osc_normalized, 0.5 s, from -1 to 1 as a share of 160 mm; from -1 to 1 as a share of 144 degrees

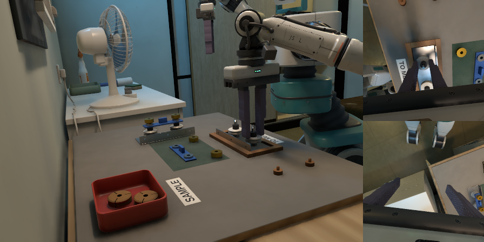R 372 8 253, 0 0 -100, 0 100 0, 128. L 247 463 55, 0 0 -100, 86 51 0, 30. Base. Camera 295 1189 273, 17 -95 -24, -98 -16 -8

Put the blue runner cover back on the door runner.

[0.000, 0.000, 0.000, 0.000, 0.000, 0.000, -1.00, 0.181, 0.040, 0.259, 0.000, 0.000, 0.000, 0.54, 0.000, 0.000, 0.000]
